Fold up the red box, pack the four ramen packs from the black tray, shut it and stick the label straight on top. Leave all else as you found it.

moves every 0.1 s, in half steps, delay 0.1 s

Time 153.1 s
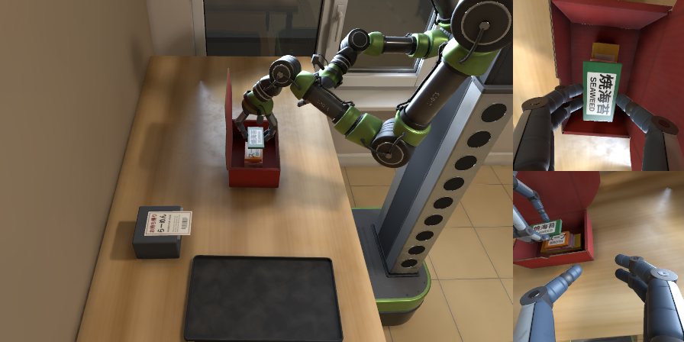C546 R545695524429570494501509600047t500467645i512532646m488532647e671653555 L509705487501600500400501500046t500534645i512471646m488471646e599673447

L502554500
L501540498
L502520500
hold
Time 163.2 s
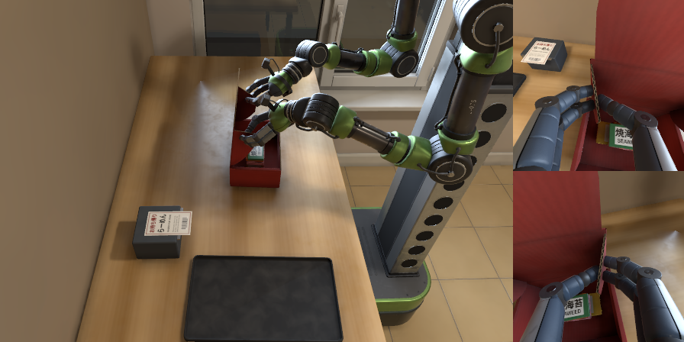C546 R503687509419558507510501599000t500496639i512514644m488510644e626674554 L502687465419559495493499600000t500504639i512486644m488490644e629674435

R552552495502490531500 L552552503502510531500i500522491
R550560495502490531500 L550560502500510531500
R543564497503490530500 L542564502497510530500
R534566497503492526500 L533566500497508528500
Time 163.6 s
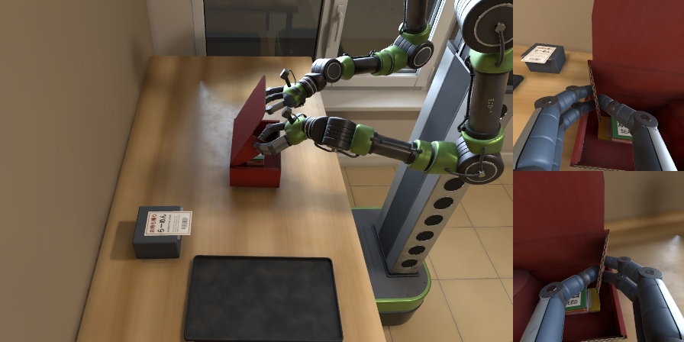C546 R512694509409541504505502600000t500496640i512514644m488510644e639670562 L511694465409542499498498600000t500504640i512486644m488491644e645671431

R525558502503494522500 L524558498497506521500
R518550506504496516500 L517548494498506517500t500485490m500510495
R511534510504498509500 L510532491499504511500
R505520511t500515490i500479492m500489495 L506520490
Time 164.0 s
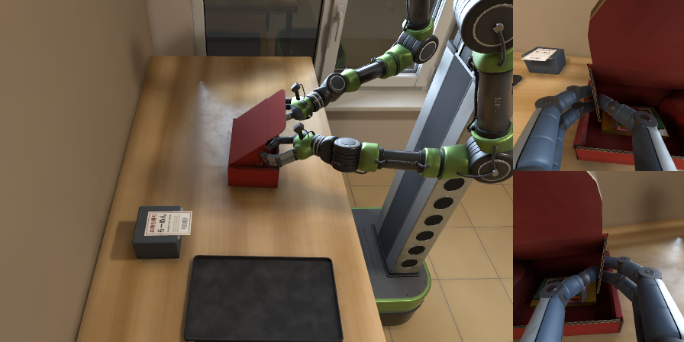C546 R516702509404529502503501600000t500496640i512513644m488509644e644667566 L515701464405530500500499600000t500504640i512486644m488491644e652668430

hold
R499506504 Li500519492m500511495
Ri500482493m500488494
hold
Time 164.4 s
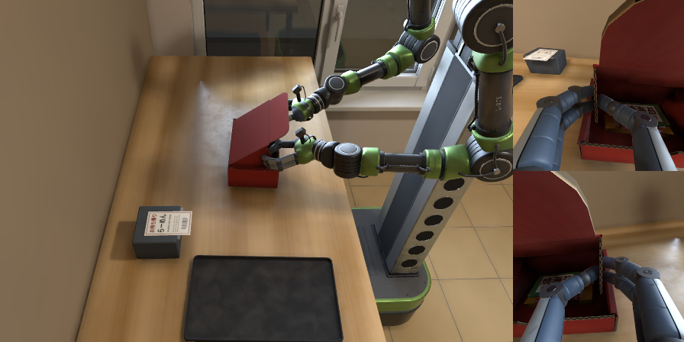C546 R517704511404527503503500600000t500496640i512511644m488510644e645667566 L516703462404527500500500600000t500504640i512488644m488490644e652668431

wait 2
L502502501t500492496i500510497m500506498
L511500501t500501500i500501500m500501500
L537490501501502498500i500499500m500499500
L566478502501504496500t500502500i500498500m500498500
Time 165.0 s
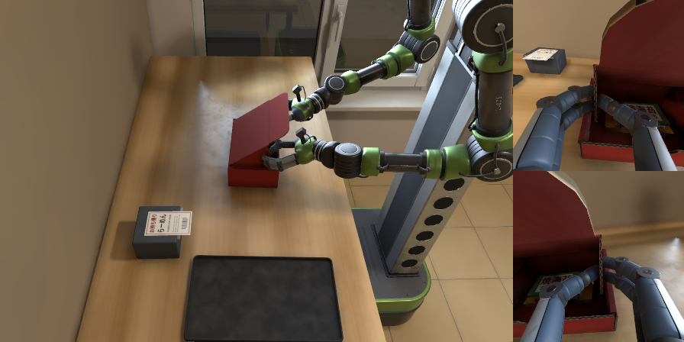C546 R517704511404527503503500600000t500496639i512511644m488510644e645667566 L517703462404527501501500600000t500505640i512488644m488490645e653668431

L586460505505512488500t500503500i500497500m500497500
Rt500517490i500482493m500485494 L587448509511522479500i500498499m500497499
L578440513517530469500
L567438518519536462500t500506502i500499500m500496500
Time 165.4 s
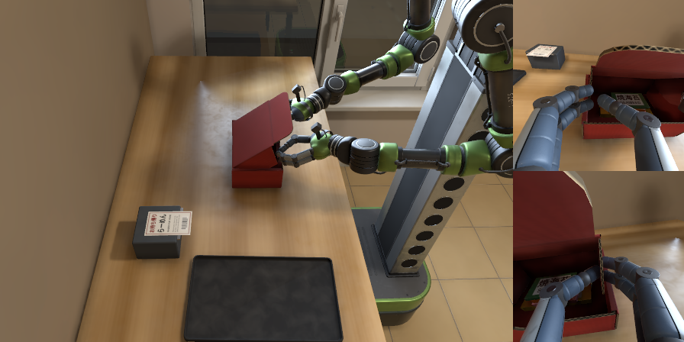C546 R517704511404527503503500600000t500496639i512511644m488510645e645667566 L527699463405532505505498600005t500507640i512484645m488486645e664662431

L552434528519538460500t500509504i500498502m500496502
L539428540519538460500t500506505m500500502
L522424552517534463500i500501502
L507424560516532467500i500503501m500503501
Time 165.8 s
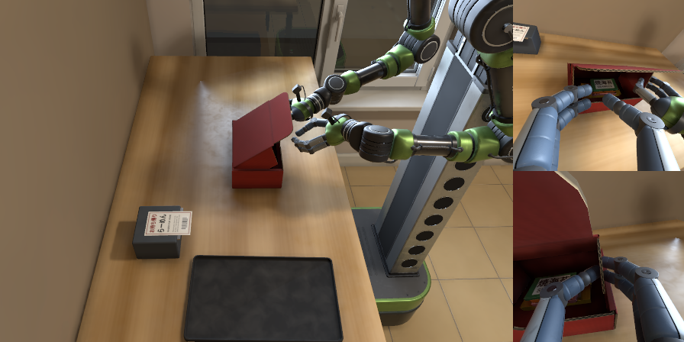C546 R517704511404527503503500600000t500496640i512510644m488511645e645667566 L540687469419551530525482595016t500515644i512482646m488482646e666661441

L489432569512526474500i500504500m500502500
L479444571508518482500t500495498i500503499m500504499
L481464554505510488500t500499500i500501500m500501500
L489482530t500501500
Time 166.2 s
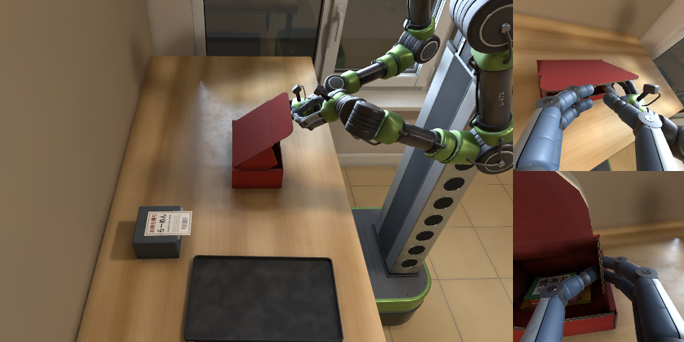C546 R517704511404527503503500600000t500496640i512510644m488511645e645667566 L540675480435560546535470589012t500515645i512485646m488486646e653668436

Rt500517488i500483493
hold
hold
hold
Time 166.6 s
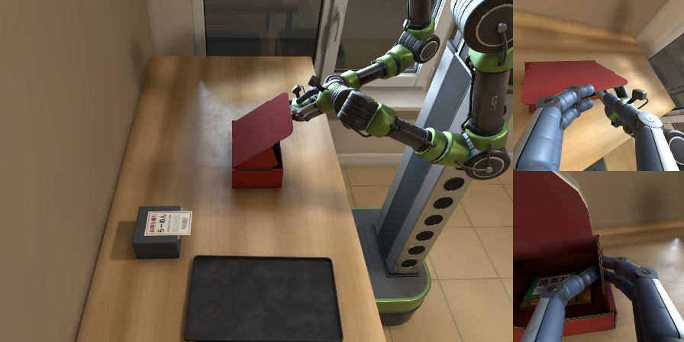C546 R517704511404527503503500600000t500497639i512510644m488511645e645667566 L538673484437561548536468588013t500516645i512485646m488486647e649669434

hold
L500500498
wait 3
L507508502500492500500
L510514506500486500500
L503520503500486500500
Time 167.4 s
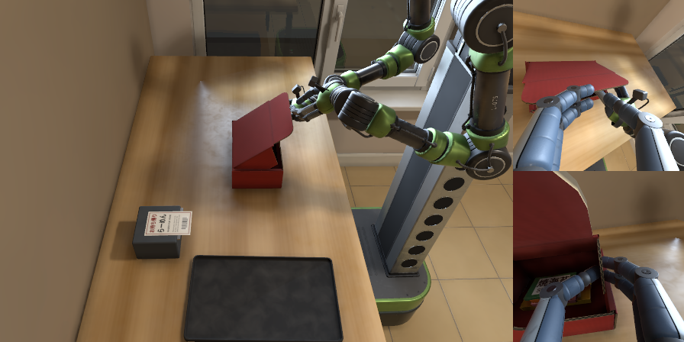C546 R517704511404527503503500600000t500497639i512510644m488511645e645667566 L539674484436561547534468588013t500516645i512485646m488486647e650669434

L488520501
L475522498
Rt500514492i500488496m500488495 L471522499
R504502499t500505498i500496499m500496499 L479516499
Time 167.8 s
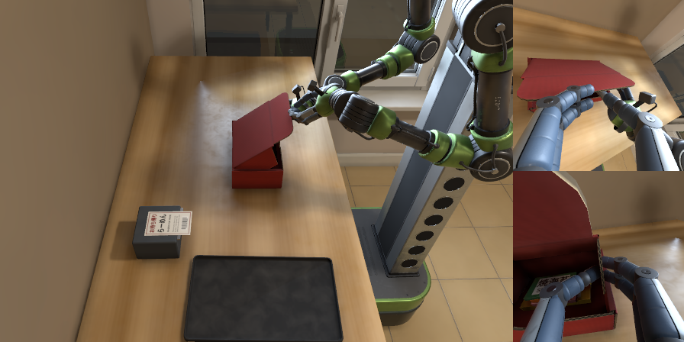C546 R517704511404527503503500600000t500497639i512510644m488511645e645667566 L537677484434561544530468590013t500516645i512485646m488486647e652668432

R508500500t500499500i500501500m500501500
R526496504500500498500t500498500i500502500m500502500
R543490508499502496500t500497500i500503500m500503500 L500504500
R559484512499504494500t500496500i500503500m500503500 L502504500
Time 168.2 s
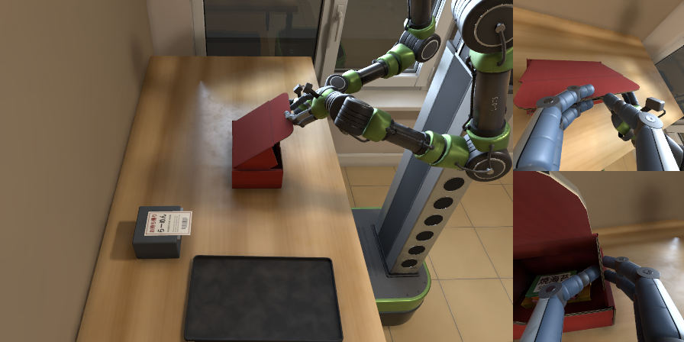C546 R519704511404528502503500600001t500494640i512512645m488513646e646666567 L535679484434561544530468590013t500516645i512485646m488486647e650669433

R555480521498506492500t500490503i500505501m500506500 Lt500499500
R537482546498514484500t500488504i500505501
R512486573496524476500t500490504i500505501 L500502500
R486490590495528464500t500494503m500502501 Lt500499501
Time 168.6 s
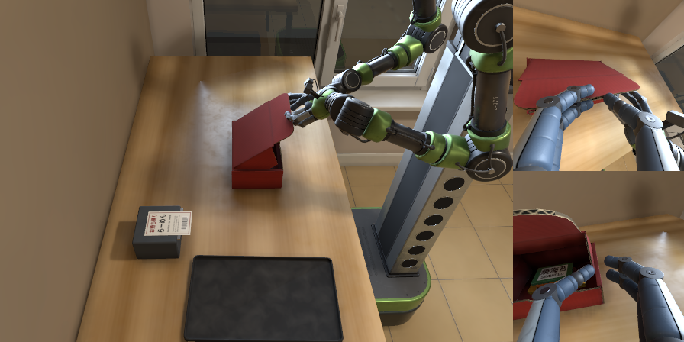C546 R528701516406534507507501600017t500484643i512517646m488518646e652662573 L535679484434561544530468590013t500516645i512485646m488486647e650669433

R464490587492520452500
R442486564487504448500t500498501
R424484536482484445500 Lt500499500
R413484514478472446500
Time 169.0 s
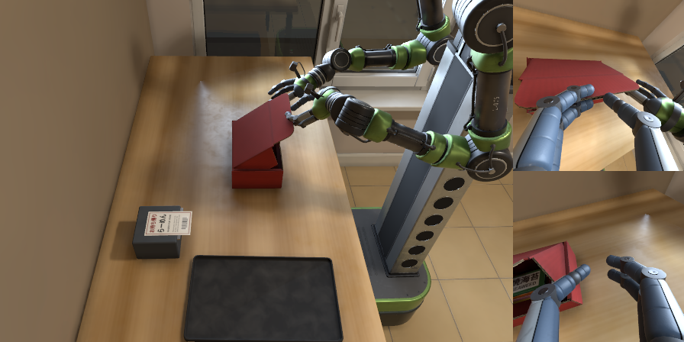C546 R523700529418555514518502598023t500479645i512520646m488520647e656663558 L535679484434561544530468590013t500516646i512485647m488486647e650669433

R408484505476464444500
R408488496478464444500
R404494489478466444500 Lt500498499
R402506471482472445500
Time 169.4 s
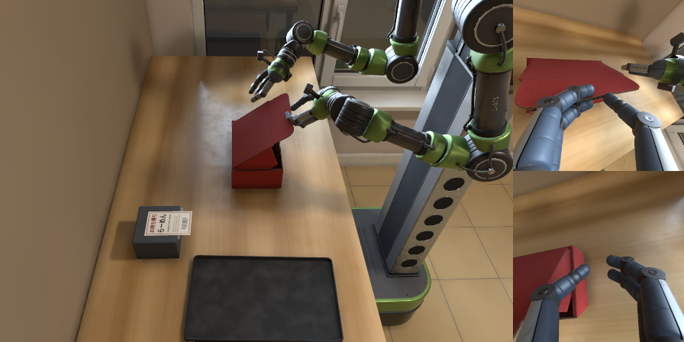C546 R508698530439579492502512599024t500479646i512520646m488520647e626674546 L535679484434561544530468590013t500516646i512485646m488486647e650669432

R399522451484480446500
R402536430487486450500
R406542414491490455500 Lt500499499
R425540399493492465500
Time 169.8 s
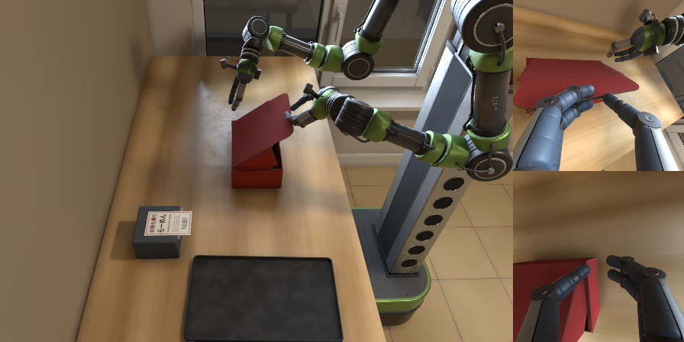C546 R491701523470592477494523597024t500479646i512520646m488520647e591674548 L535679484434561544530468590013t500515646i512485646m488486647e650669432

R453532386496496476500
R478526373497498486500
R493522368 Li500501500
R506522369497498497500 Lt500498500
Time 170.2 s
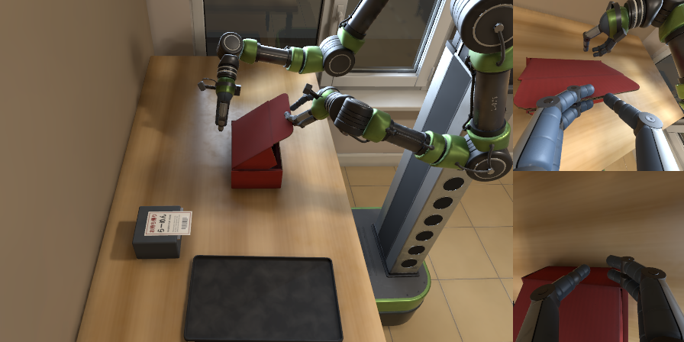C546 R481708501488596473495527596024t500479646i512520646m488520647e573668544 L535679484434561544530468590013t500516645i512485646m488486647e650669432

R518524374
R521520402
R516514442500500500500
hold
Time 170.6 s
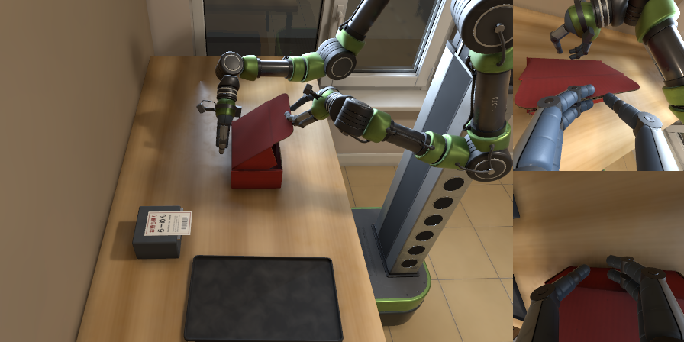C546 R483712482490596472495528596024t500479646i512520646m488520647e571666537 L535679484434561544530468590013t500516645i512486647m488486647e650669432

hold
hold
hold
hold
R506496500500500498500 L500504502
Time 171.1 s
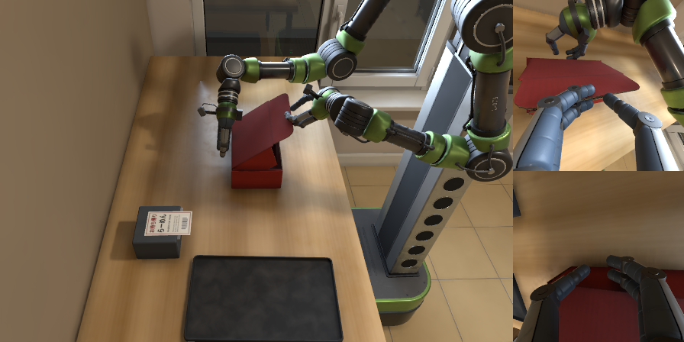C546 R484713479490596472495527596024t500479646i512520646m488520647e572667536 L535679484434561544530468590013t500516646i512486647m488486647e650669432

R511496501 L499510502500498500500
R510496499 L499518502
R506498500 L496526501
Rm500501500 L494534500t500498500
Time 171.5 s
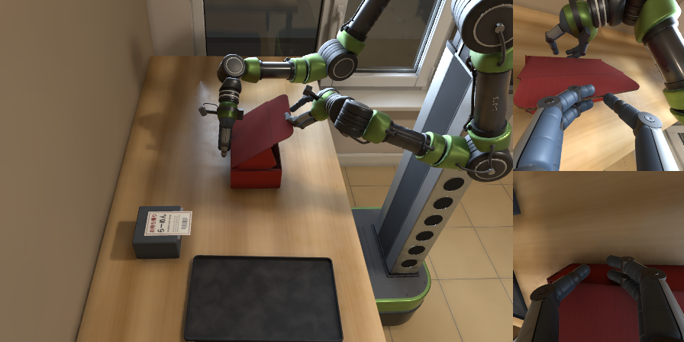C546 R485712479491596472495528596024t500479646i512520646m488520647e572667536 L535681484434561544530467590013t500516645i512486647m488486647e650669432

L492542500i500499501
R506500500500500498500 L492544500i500498501
L494544500t500494499i500496501
Rm500500499 L496542499t500492498i500494502
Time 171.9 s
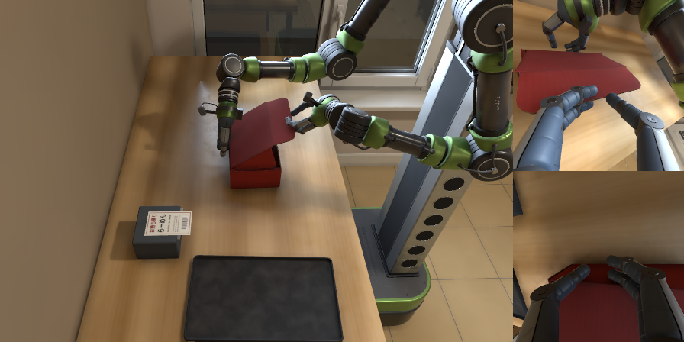C546 R484712479490595472494528596024t500479646i512520646m488520647e571666536 L536686485435561545531467589015t500520647i512490645m488486647e652668432

R511498501 L498540500t500491498i500492503
R511484501 L496540501t500490498i500491504
R515466502 L490540501t500490497i500489504
R529452501 L478538502i500488505m500502499
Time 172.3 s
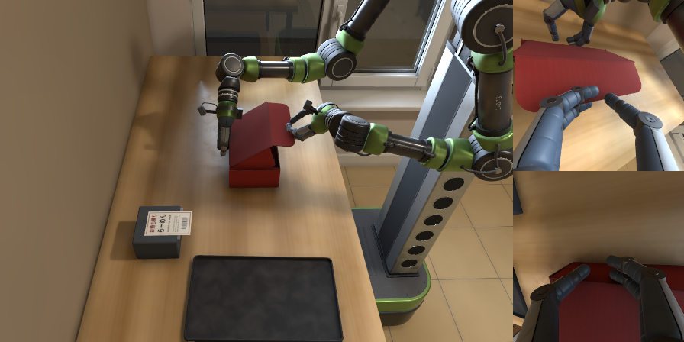C546 R484712479491595472493528596025t500479646i512520646m488523647e571666536 L536691484434560545530466589012t500517646i512492644m488484647e653668432

R548446502m500496499 L468534502t500495498i500486505
R562448501m500494499 L465532501t500503501i500485506
R571450503 L467532500t500505501i500485505m500504498
R571456503 L469530500t500505502i500487504m500502499
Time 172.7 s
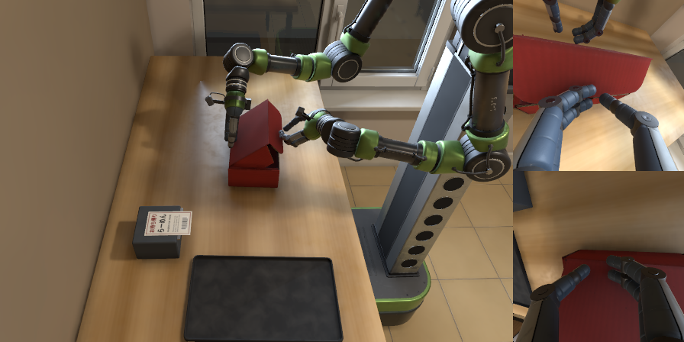C546 R490703480491595472494528596024t500479646i512520646m488520646e576669537 L532698484434561544529467590006t500510644i512488646m488485647e649669433

R566462502 L470524497t500503501
R548476500 L479514497i500488503m500499501
R527488499m500502501
Rm500503501
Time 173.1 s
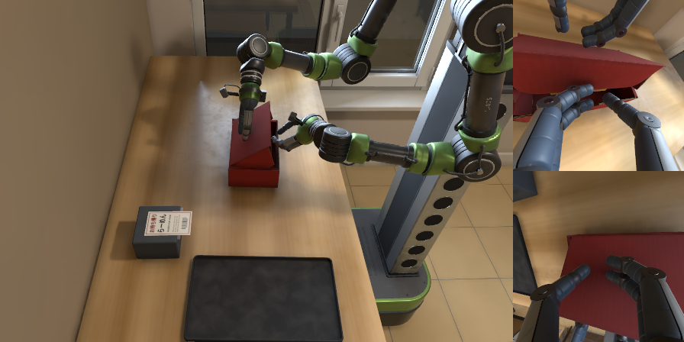C546 R501696480490595472495528596022t500479646i512520646m488517646e584671539 L527702484434561544529467590013t500515645i512484647m488486646e645671434

R506500500m500504501 Li500492502
Rm500504501 Li500493502
Rm500505501 Li500494502
R508504500 L496500499500500492500
R511504501m500506502 L494502500499500482500i500495501
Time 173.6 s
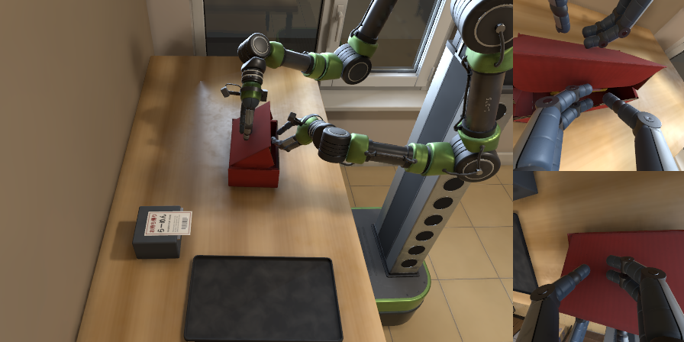C546 R502696480491595472495528596023t500479646i512520646m488518646e585672539 L527702484434561544529467590014t500515645i512483648m488485647e644671434

R515506500 L490502501501500473500i500496501
R515508502m500506502 L492502500501498471500
R517512502 L494502500501498465500i500497501
R517516502m500506502 L500502500500500461500i500498501
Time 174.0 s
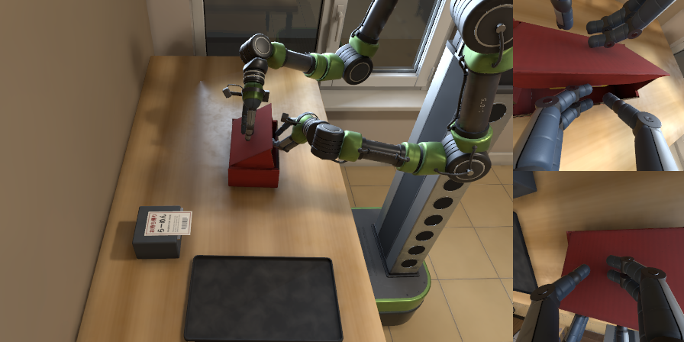C546 R503696480491595472495528596023t500479646i512520646m488519646e586672539 L526703484444571544524463590014t500515645i512483648m488485647e639672435

R519522501 L506502500502500458500
R519526501m500507502 L515500500502500460500i500499500
R516524500 L529496501501500473500i500501499
R515520500 L544490501i500503499
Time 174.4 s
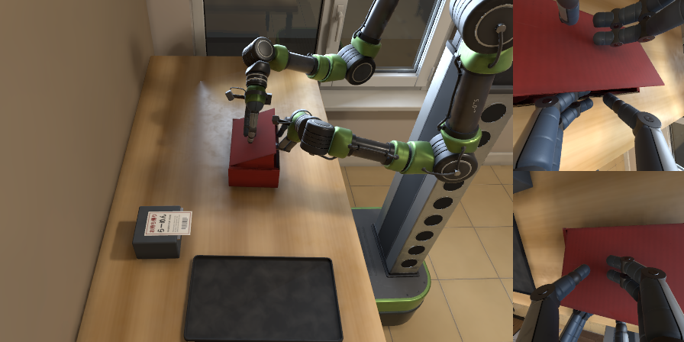C546 R505699480491595472495528596023t500479646i512520646m488519646e588673540 L528705484463581545514457589015t500515645i512480649m488485647e632674436

R513518501m500508503 L556486502i500504499
R513518501 L561486503i500505499
R511520501m500508502 L560490499
R511522501 L552492493i500502499
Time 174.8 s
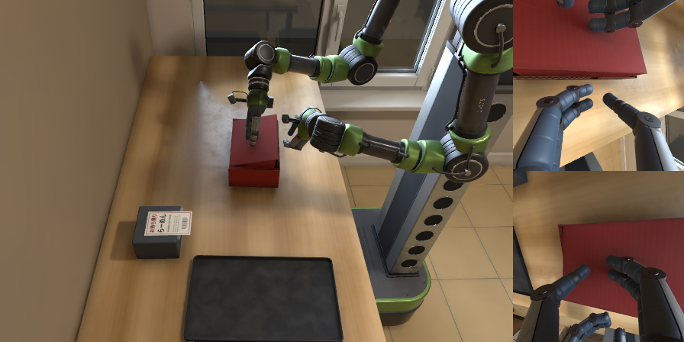C546 R507702480491595472495528596024t500479646i512520646m488521647e590673540 L537703484465582545512457589013t500515645i512484647m488485647e638673435

R508526500 L533494494
R508526500 L517496496
R506524500m500505501
R504522501m500504501
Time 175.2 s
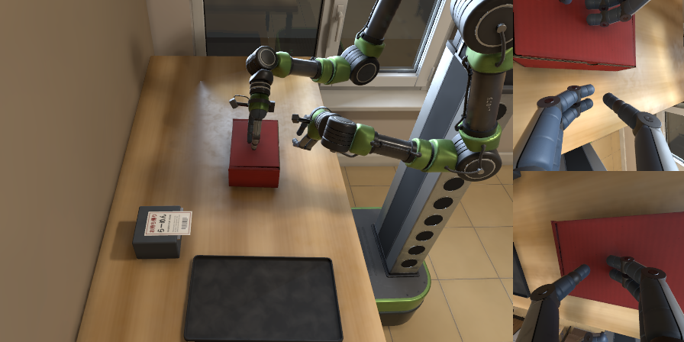C546 R508706480491596472495528596025t500479646i512520646m488523647e592673541 L542702483466582545512457589012t500515645i512486647m488485647e645671434

Rm500503501
Rm500503501
Rm500503501
hold
Rm500503502
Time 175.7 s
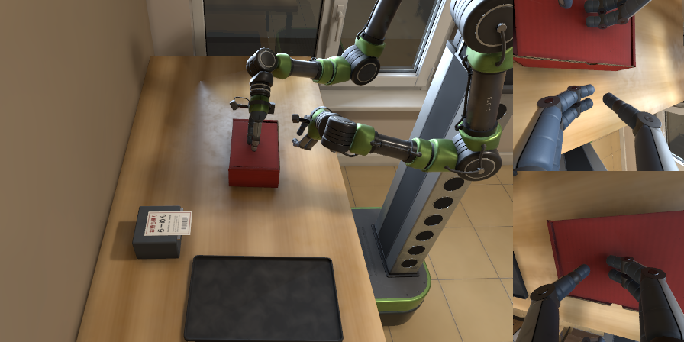C546 R508707481491596472495528596024t500479646i512520646m488521646e592674541 L542702483466582545513457589012t500515645i512486647m488485647e645671434

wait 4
L502498500
Rm500503503
hold
hold
hold
R496482509493500496500t500504500i500497500m500497501 L472470480487500516500t500504500i500496500m500496500
R487456524483500492500t500505500i500496500m500494500 L444444457475502531500t500506500i500494500m500495500
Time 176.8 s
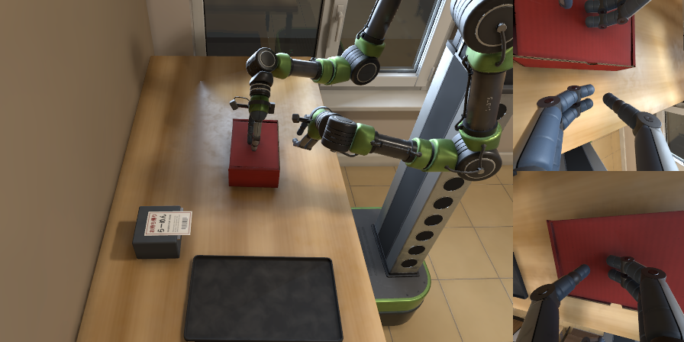C546 R508707481491596472495527596024t500479646i512520646m488521647e592674541 L542702483465582545513457589013t500515645i512486647m488485647e645671434

R475440548470502489500t500505500m500493499 L412442431460506545500
R467442566462502487500t500505500i500496501m500492499 L403464417451508552500m500497500
R464452579458502488500t500505500i500496500m500493499 L398484408445512553500
R466460579459502492500t500505500i500495500m500494500 L403492403441514552500
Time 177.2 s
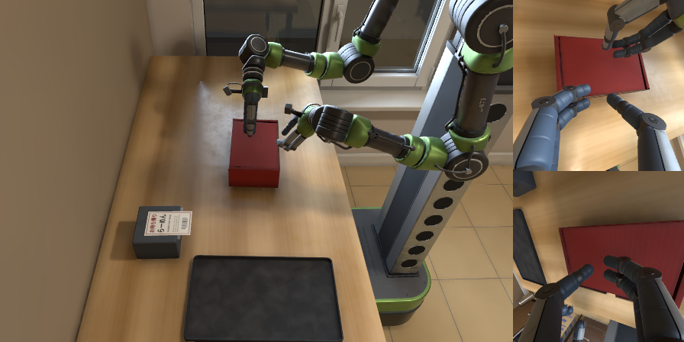C546 R503698488498590456498544590012t500485646i512515647m488513647e589673543 L527694471445579527524484596023t500521646i512480647m488480647e638673436

R477472557472502497500t500505500i500495500m500495500 L407496402440516548500
R491486529485502498500t500505500i500495500m500495500 L413496400437518545500
Rt500505500i500495500m500495500 L421496398436522541500
Rt500504500i500495500 L427496399433526538500
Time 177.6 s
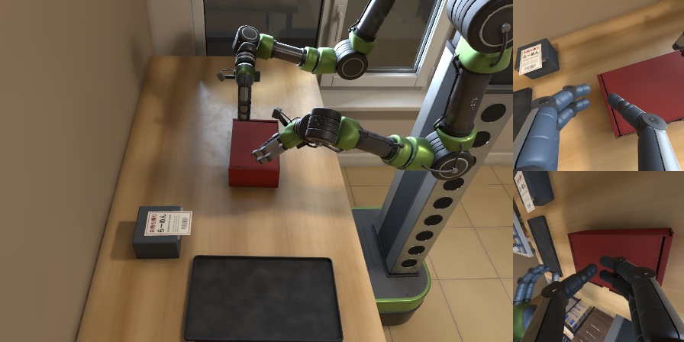C546 R500694497500582442501558582000t500491646i512510647m488507647e585672547 L510693453426567507532526591024t500521646i512480647m488480647e630674438

Rt500501500i500498500m500499500 L433496399432528532500
Rt500508496i500494497m500494497 L438496402430530526500
Rt500517491i500487494m500486493 L444498401429532520500
Rt500525485i500481490m500479489 L450502401430534516500
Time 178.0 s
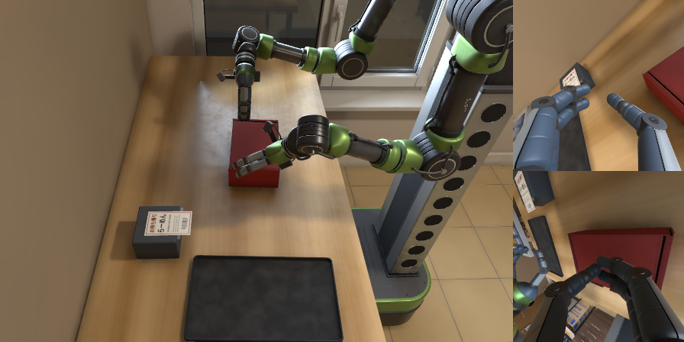C546 R500694497500582442501558582000t500496644i512505646m488504646e585672547 L498692435415553497538565566024t500521646i512480647m488480647e622675438

Rt500518489i500486493m500484492 L458512399430534509500
Rt500511494i500492496m500490495 L462526400430534508500
Rt500503498i500498499m500496498 L469558409435532510500
Rt500497501i500502501m500501500 L475584426446526514500
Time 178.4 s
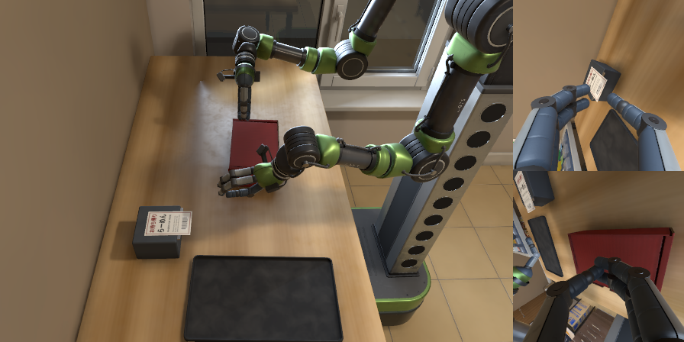C546 R499694497500582442501558582000t500499643i512503645m488502646e585672547 L490694417411545495543587524024t500521646i512480647m488480647e614676437

Ri500502501 L486572454464518511500
hold
L501510496
hold
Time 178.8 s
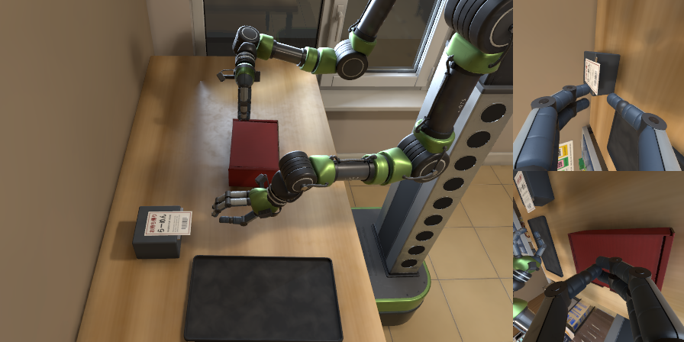C546 R500694497500582442501558582000t500496644i512505646m488504646e585672547 L487705410408539496539592502024t500521646i512480647m488480647e614676437

hold
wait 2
L483514498501500504500
L463526499
L446534497500498506500
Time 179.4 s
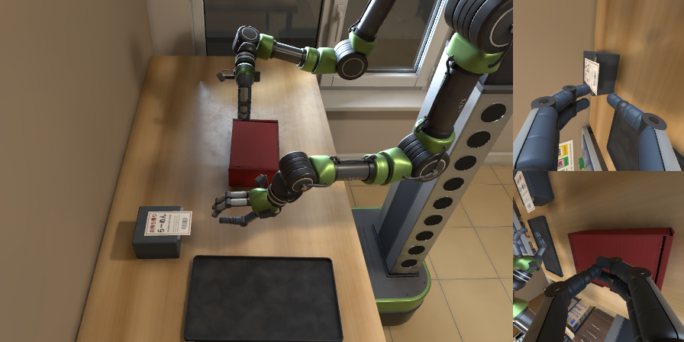C546 R500694497500582442501558582000t500496644i512505646m488504646e585672547 L487705409408539496539592501024t500521646i512480647m488480647e614676437

Ri500499500 L437530497500498506500
L435522498500498506500
L437512497500500506500
L448506499
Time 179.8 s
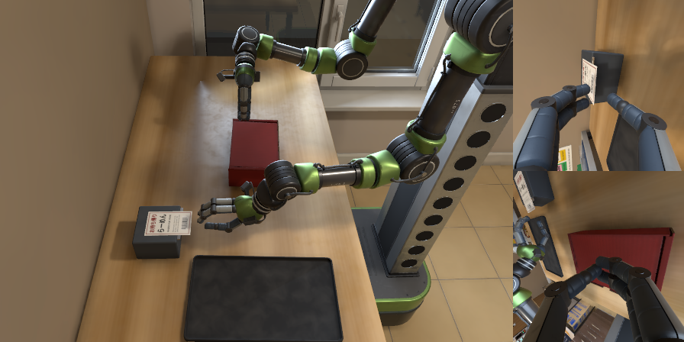C546 R499694497500582442501558582000t500496644i512505646m488504646e585672547 L478711409407536495536593502024t500521646i512480647m488480647e606675434

L465500499
Rt500499500m500500499 L482498501
Rm500501500 L494498500
Rm500500501
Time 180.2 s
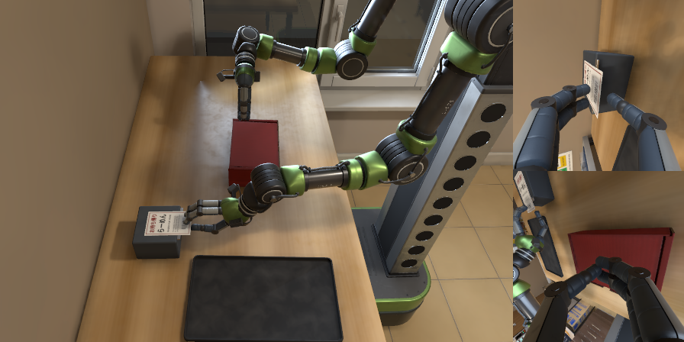C546 R499694497500582442501558582000t500496644i512504646m488504646e585672547 L469712408406534495534594501024t500521646i512480647m488480647e599674433

Rm500500501 Lt500496500i500504500m500505500
Rm500499500 Lt500495500i500505500m500506500
Lt500495500i500505500
Lt500495500i500505500m500506500
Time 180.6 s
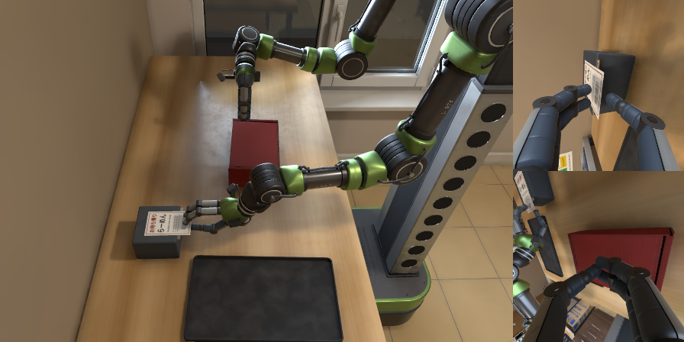C546 R500694497500582442501558582000t500495644i512504646m488504646e585672547 L468712408406534495534594501018t500518646i512482647m488483647e599674433

Lt500495500i500505500m500506500
Rt500501500 Lt500495500i500505500m500506500
Lt500495500i500505500m500506500
Lt500495500i500505500m500506500
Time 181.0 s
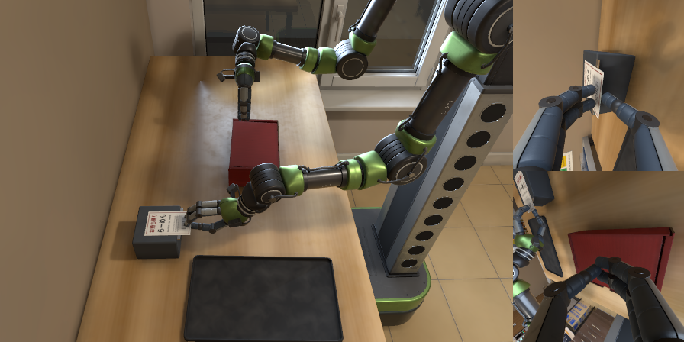C546 R500694497500582442501558582000t500495644i512504646m488503646e585672547 L468712408406534495534594501008t500513646i512487647m488489647e599674433

Lt500495500i500505500
Lt500499500i500503500m500502499
Lt500497498i500502499m500504498
Lt500493496i500504497m500507496
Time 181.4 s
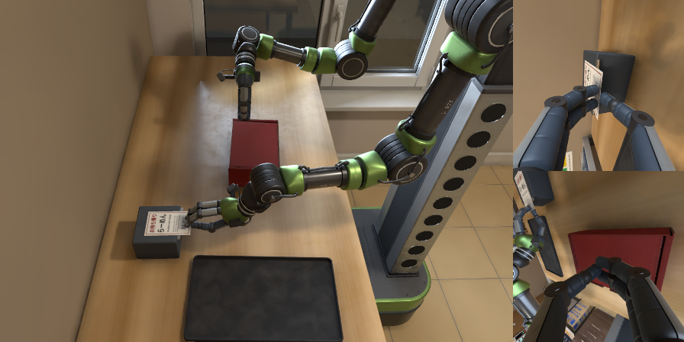C546 R500694497500582442501558582000t500496644i512504646m488504646e585672547 L469712408406534495534594501000t500509646i512492647m488493648e599674433

Lt500491495i500505497m500508496
Lt500492496
Lt500493497
hold
